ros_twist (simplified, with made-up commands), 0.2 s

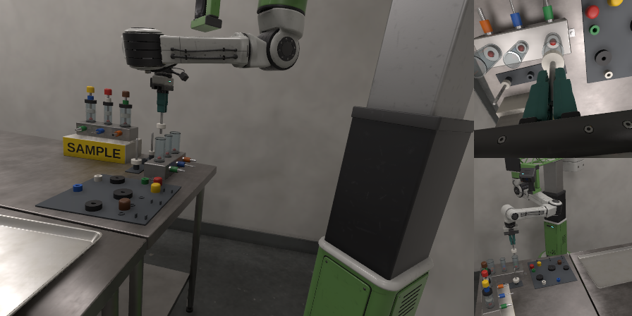R 701 215 274, 0 0 -100, -76 65 0, 9. Base. Camera -314 545 373, 79 -56 -24, -55 -83 12

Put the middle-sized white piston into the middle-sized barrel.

twist: {linear: {x: 0.000, y: 0.001, z: -0.052}, angular: {x: 0.00, y: 0.00, z: 0.00}}
gripper: {position: 0.000}
cmd_vel: {linear: {x: 0.000, y: 0.000}, angular: {z: 0.00}}
